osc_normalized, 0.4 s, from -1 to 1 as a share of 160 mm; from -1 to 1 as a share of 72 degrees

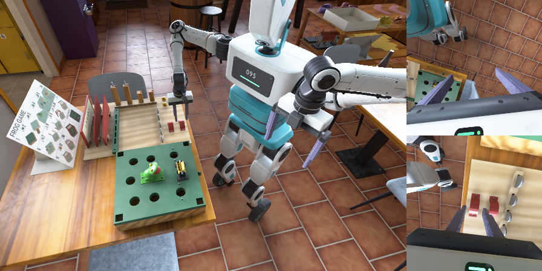R 265 -331 66, 0 0 -100, 89 -46 0, 49. L 319 304 418, 0 0 -100, 0 100 0, 128. Base. Camera 807 465 939, -46 -51 -73, -76 65 2

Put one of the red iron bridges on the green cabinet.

[0.001, 0.005, -0.139, 0.000, 0.000, 0.000, 0.23, 0.000, 0.000, 0.000, 0.000, 0.000, 0.000, -1.00, 0.000, 0.000, 0.000]
